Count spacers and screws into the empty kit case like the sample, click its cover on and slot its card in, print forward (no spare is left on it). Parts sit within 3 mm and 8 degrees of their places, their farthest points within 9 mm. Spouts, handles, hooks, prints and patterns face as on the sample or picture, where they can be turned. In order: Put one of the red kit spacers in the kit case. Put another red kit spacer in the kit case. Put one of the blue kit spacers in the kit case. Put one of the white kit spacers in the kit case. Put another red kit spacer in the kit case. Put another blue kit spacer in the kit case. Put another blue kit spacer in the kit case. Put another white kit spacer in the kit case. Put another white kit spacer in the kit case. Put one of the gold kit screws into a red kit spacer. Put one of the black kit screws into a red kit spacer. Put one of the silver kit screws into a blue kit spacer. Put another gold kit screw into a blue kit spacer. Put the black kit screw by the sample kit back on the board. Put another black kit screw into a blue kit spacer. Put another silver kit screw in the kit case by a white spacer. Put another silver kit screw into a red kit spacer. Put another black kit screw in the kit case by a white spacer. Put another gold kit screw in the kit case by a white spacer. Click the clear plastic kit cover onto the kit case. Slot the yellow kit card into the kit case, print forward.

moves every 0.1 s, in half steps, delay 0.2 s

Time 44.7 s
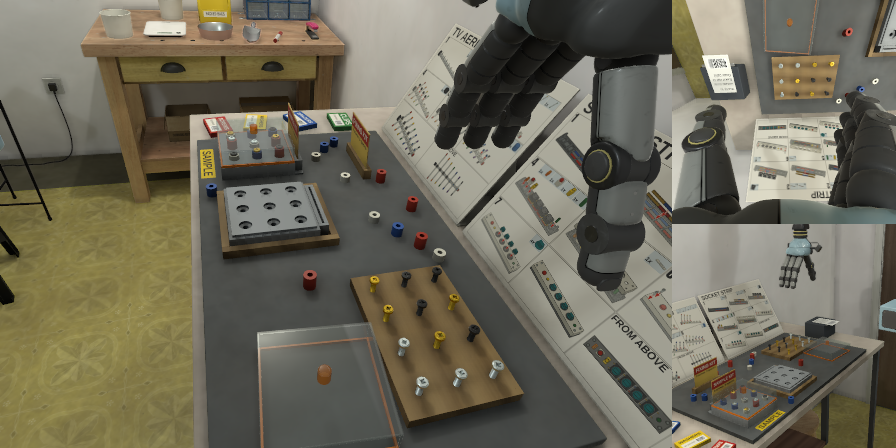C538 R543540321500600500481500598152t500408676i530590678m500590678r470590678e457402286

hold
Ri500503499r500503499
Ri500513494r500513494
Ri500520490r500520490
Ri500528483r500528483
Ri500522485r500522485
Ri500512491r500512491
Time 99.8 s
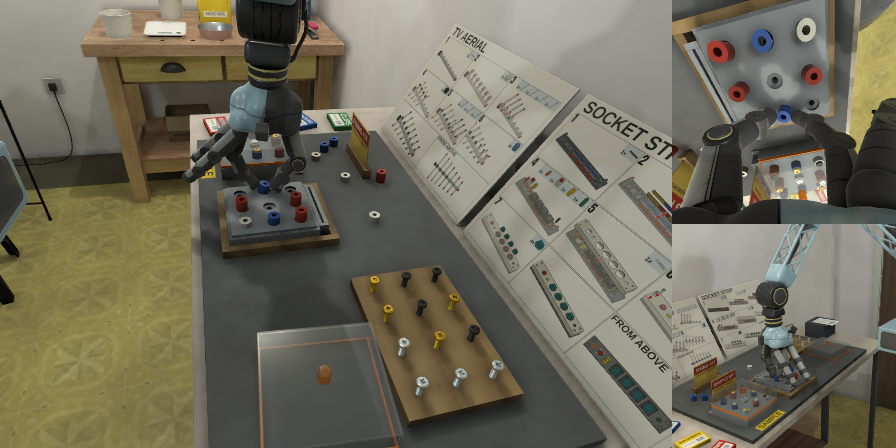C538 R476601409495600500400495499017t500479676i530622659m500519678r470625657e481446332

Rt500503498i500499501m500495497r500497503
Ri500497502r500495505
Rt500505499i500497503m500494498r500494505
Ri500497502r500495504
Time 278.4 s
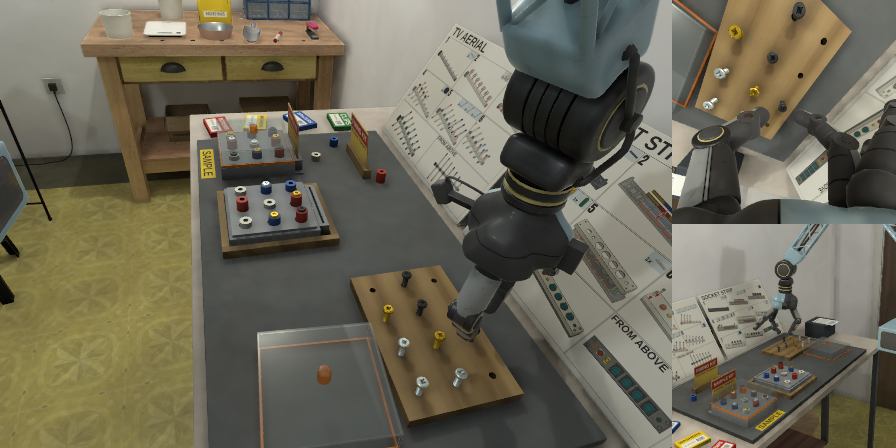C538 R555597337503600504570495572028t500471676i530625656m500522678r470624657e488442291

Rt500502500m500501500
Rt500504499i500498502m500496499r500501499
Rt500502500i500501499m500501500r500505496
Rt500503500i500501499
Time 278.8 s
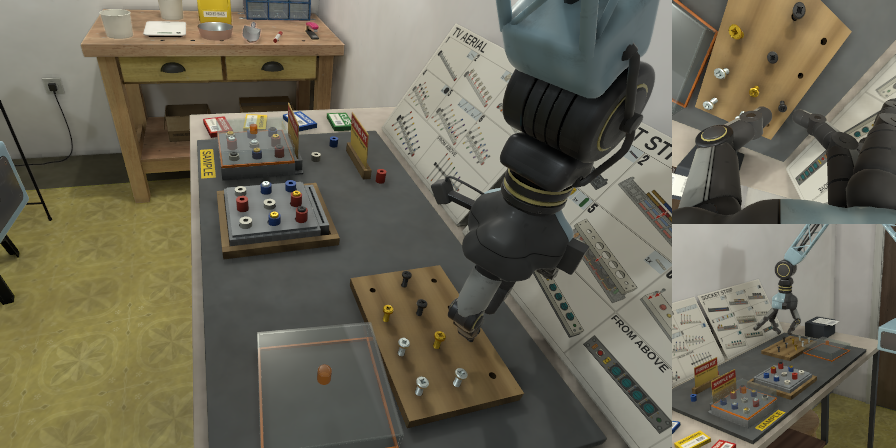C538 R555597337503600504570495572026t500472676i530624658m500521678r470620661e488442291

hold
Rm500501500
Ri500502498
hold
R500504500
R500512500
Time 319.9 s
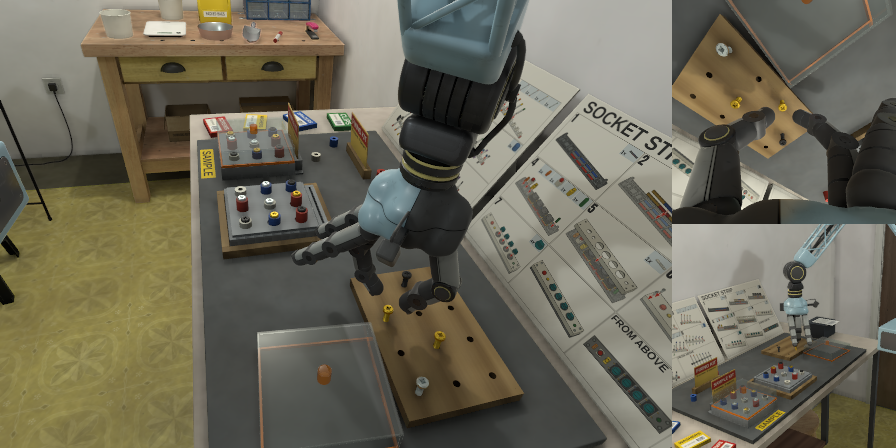C538 R527597343496600502413495549023t500476676i530623659m500522678r470625657e490447269

R500522500
R500518500
R500514500t500501500i500502498m500498500
R500508500t500504500m500495500
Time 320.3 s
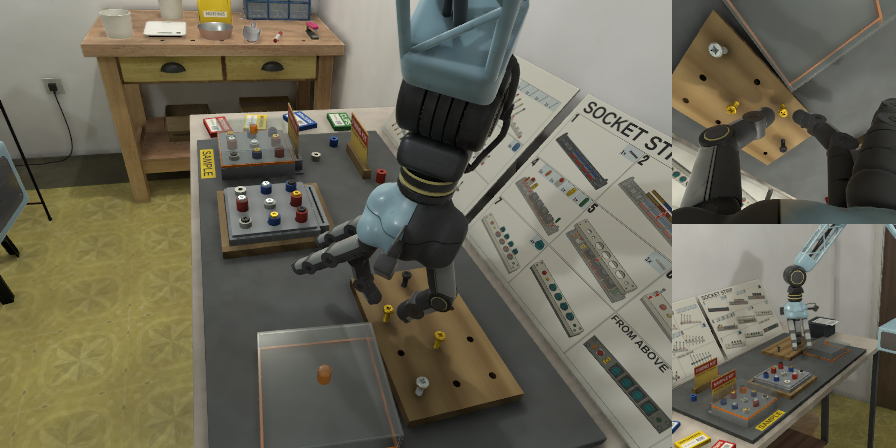C538 R527602343496600502413495549023t500476676i530623659m500522678r470625657e493449270

R500506500
Rt500504500m500495500
Rt500504500m500495500
Rt500504500m500495500
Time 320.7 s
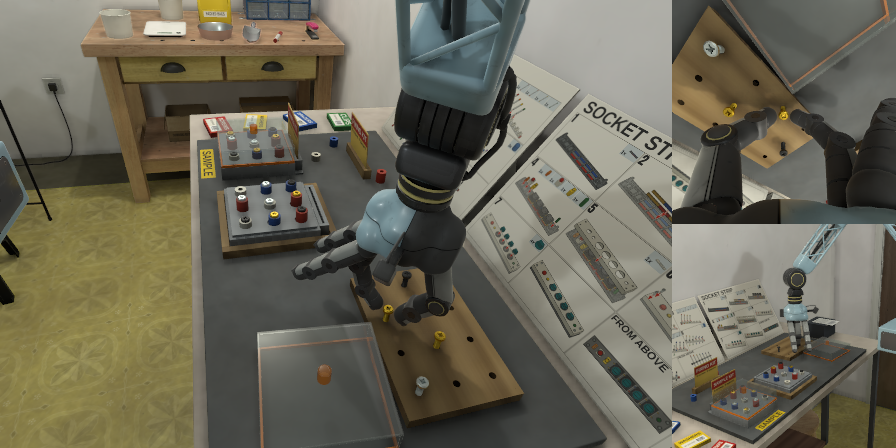C538 R527604343496600502413495549015t500479675i530622660m500517678r470625657e494450271

Rt500504500m500495500
Rt500501499i500502498m500496498r500499501
Rt500503498i500499500m500492496r500497503
Rt500506497i500495504m500488494r500493506
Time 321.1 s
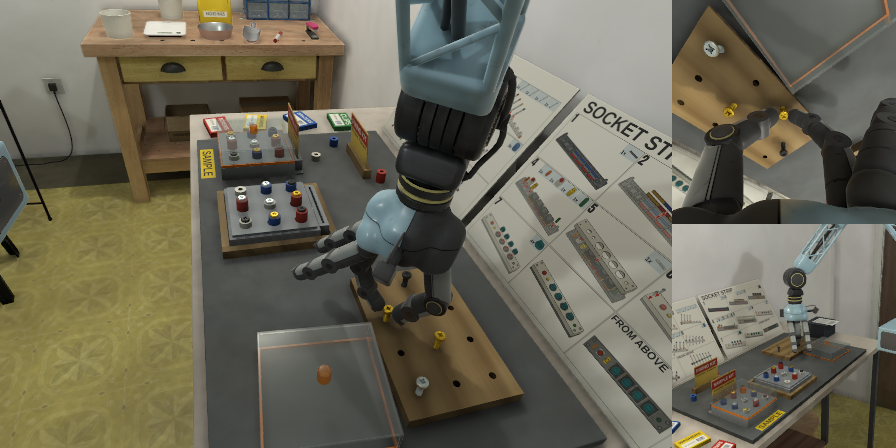C538 R527603343496600502413495549011t500481676i530622660m500515679r470625657e494450271

Ri500493506m500490496r500492507
R498498499t500507497i500494504r500492507
R498486499t500507498i500495503r500492506
R499470502i500496503r500492506
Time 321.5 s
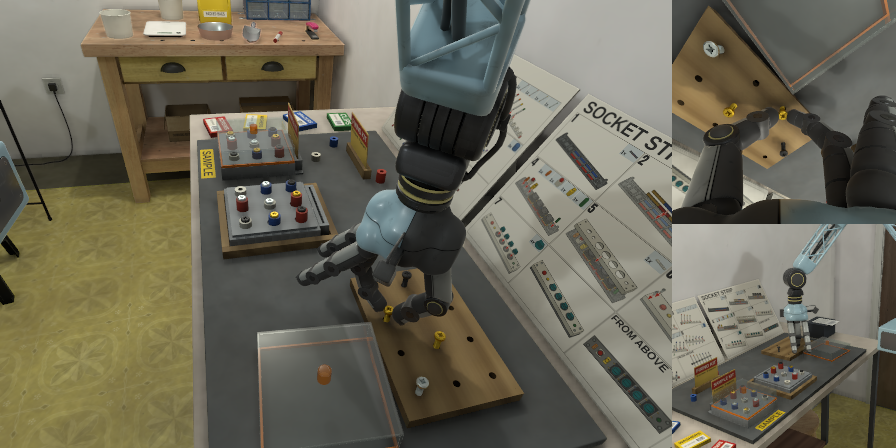C538 R527603343496600502413495549009t500481675i530613667m500513677r470617664e493450271

R492448509i500492505m500490496r500493505e476474486
R481432521500498500500
R460434542i500497502r500498501
R442450561500496500500i500497501
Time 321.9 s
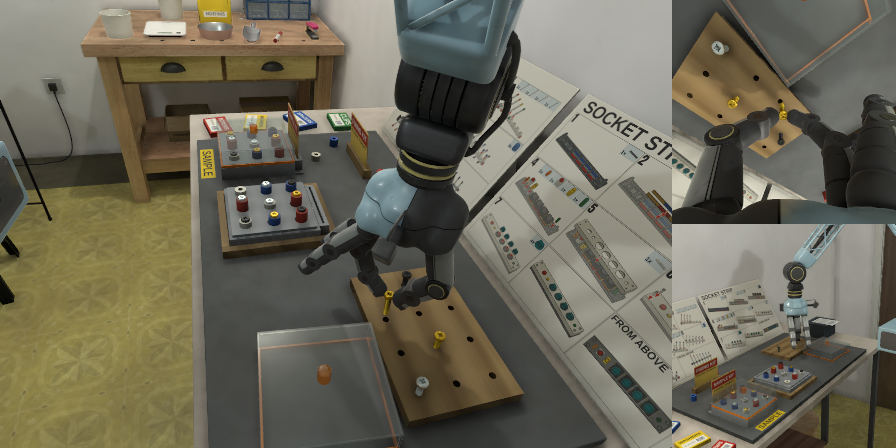C538 R525593345496600502413495548009t500481675i530605672m500514677r470608670e488444269

R430468573r500499500
R427482576i500498501r500497502
R427492576501498503500i500496502r500495503
R426496577501496503500
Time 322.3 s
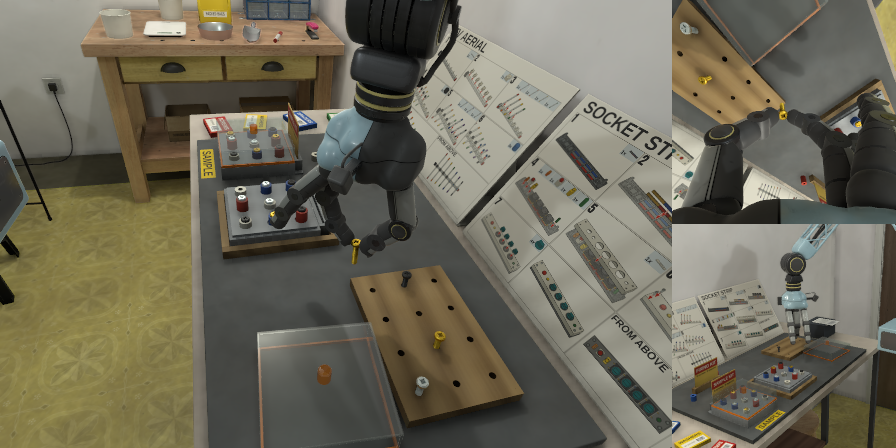C538 R511585360497600502412496547009t500481675i530602673m500514677r470606671e482437279

R427498578500496500500
R425498579500496500500e497500561
R425500579502496501500i500498501r500498501
R427500576502496501500
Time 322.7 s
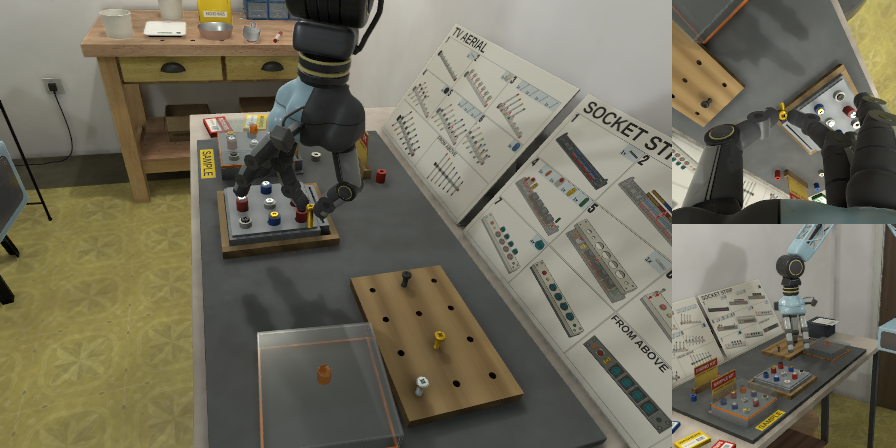C538 R494584377496600502411496545009t500481675i530599675m500514677r470603673e481436293

R428498574
R430500573500496500500
R438502564
R449502553502498501500
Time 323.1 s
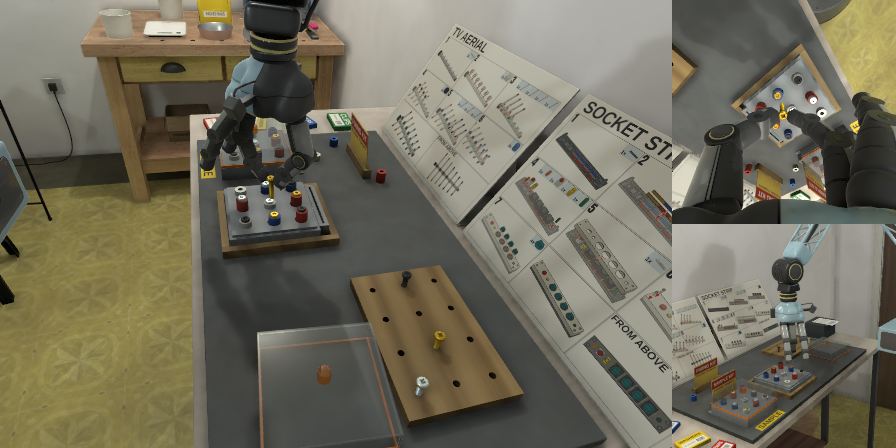C538 R478585393496600502409496542009t500481675i530597676m500514677r470601674e479436308

R459500543
R467502534
R474504525
R483502518
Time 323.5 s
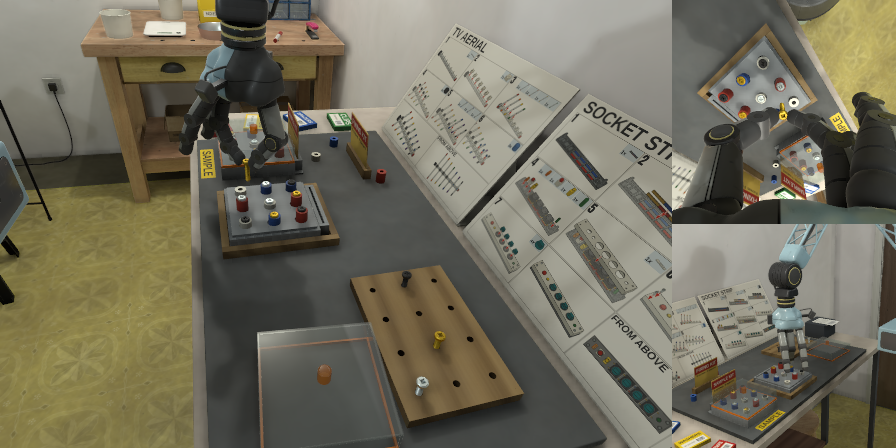C538 R469585403496600502409496541009t500481675i530597676m500514677r470601674e478437317

R490502510
R494504506
hold
hold
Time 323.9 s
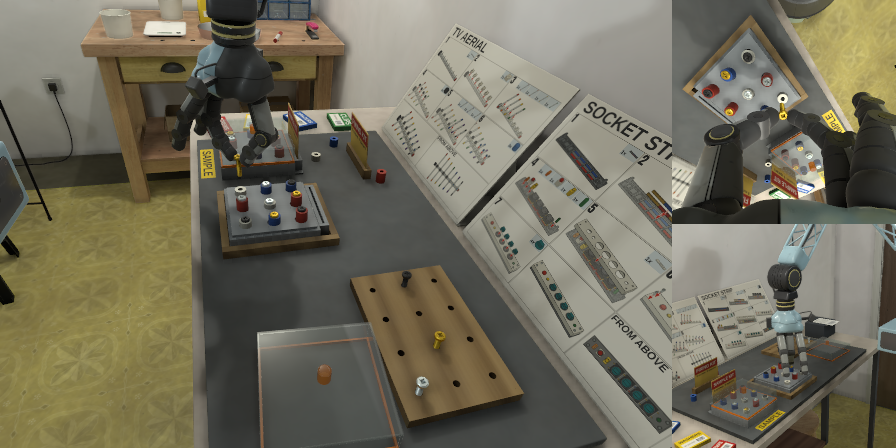C538 R466586406496600502409495541009t500481675i530597676m500514677r470601674e477438320

hold
hold
hold
R500508500
R499516502
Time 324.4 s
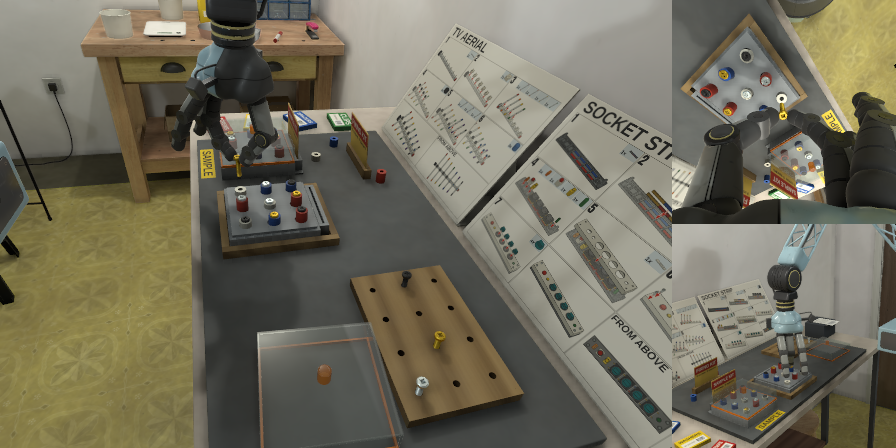C538 R466586406496600502409495541009t500481675i530597676m500514677r470601674e478438320

R499520502
R500520500
R500518500
R500516500e512512507
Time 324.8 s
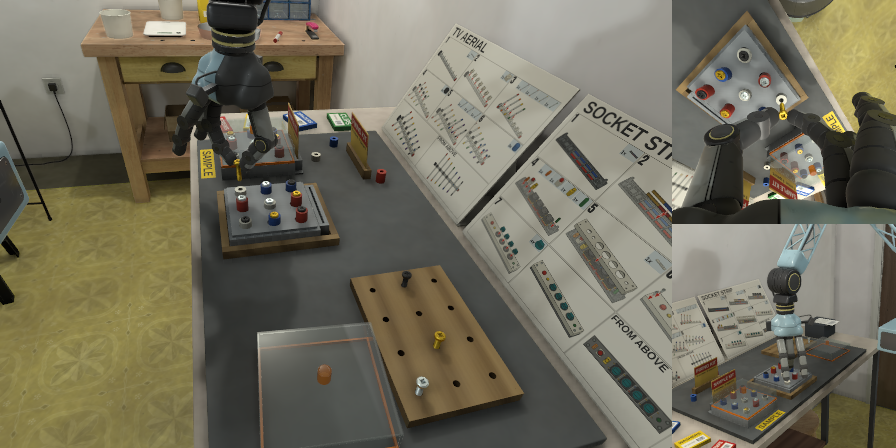C538 R466589407496600502409495541009t500481675i530597676m500514677r470601674e479440323

R500512500500498500500
R499510497
R498508499
hold
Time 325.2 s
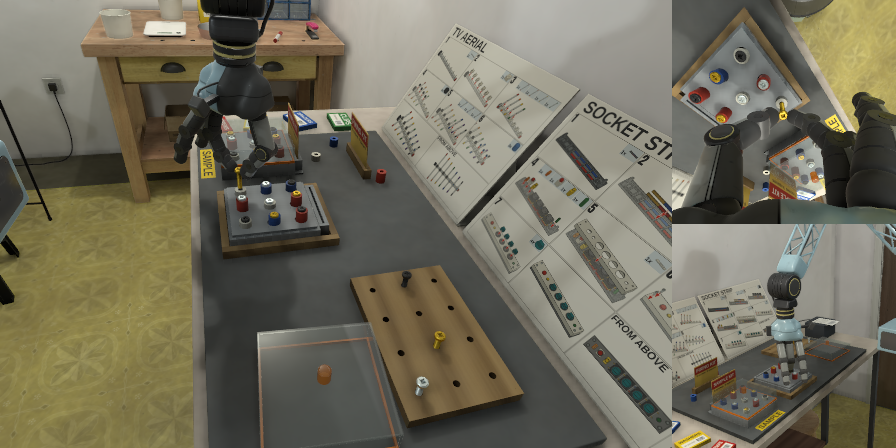C538 R466593407496600502409495541009t500481675i530597676m500514677r470601674e481442324

R500502500
hold
hold
hold
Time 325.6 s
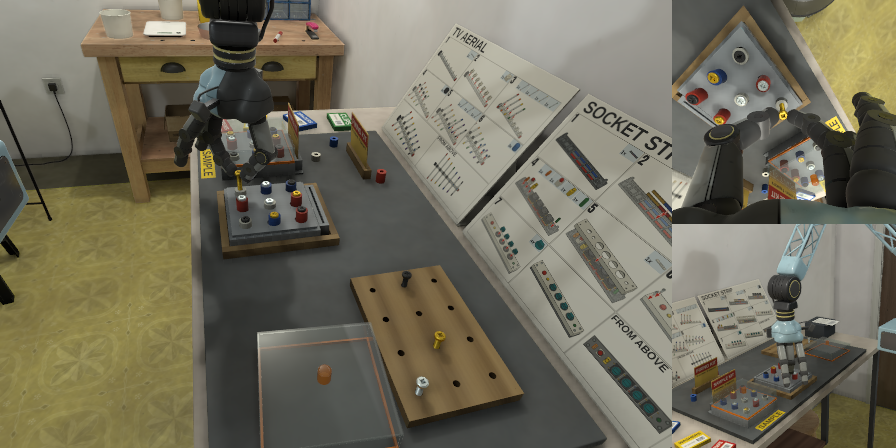C538 R466594407496600502409495541009t500481675i530597676m500514677r470601674e481442324

R501506498
R502514497
R501520498
R500522500t500505498i500499500m500493498r500499500
R500520500t500502499m500498499
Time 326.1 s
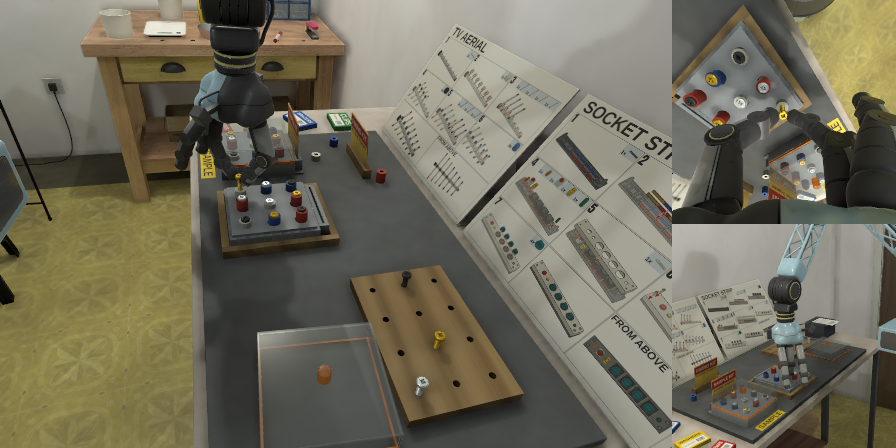C538 R466597406496600502409495541009t500481675i530597676m500514677r470601674e482444326

R500516500t500499500i500501500m500501500r500501500
R500512500i500501500r500501500
R500506500t500499500
R500502500t500499500m500500499
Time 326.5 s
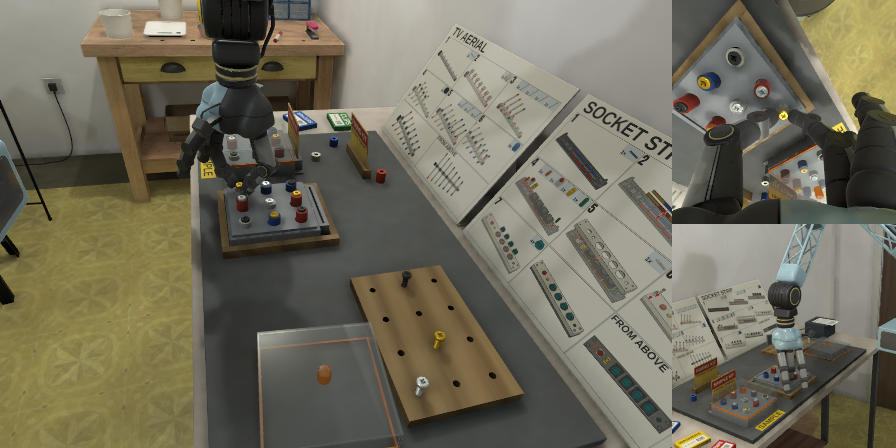C538 R466600406496600502409495541012t500480675i530598676m500516678r470602674e483445328

Rt500496500m500503500
Rt500494500i500509495m500507500r500508495
Rt500495500i500515491r500512492
Rt500498500i500520487r500513491
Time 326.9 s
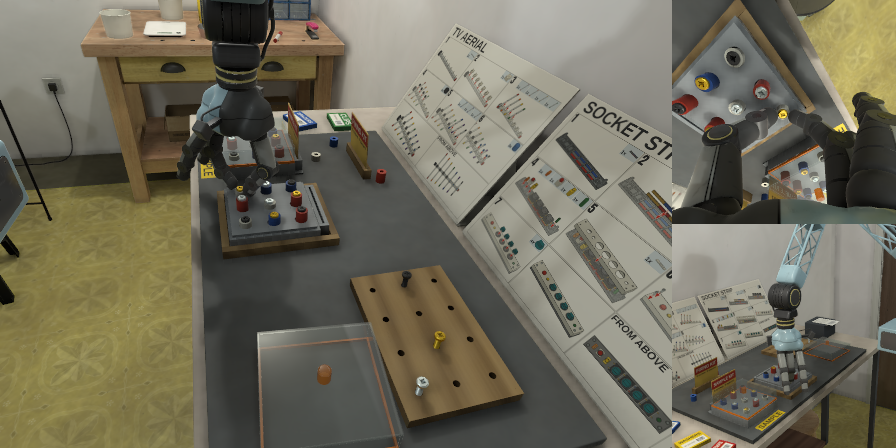C538 R466601407496600502409495541018t500477675i530599675m500518678r470602673e483446328

R501492498i500518487r500513490
R501480498i500513490r500512490
R506470485500506500500r500510492
R517464462500514500500i500504497
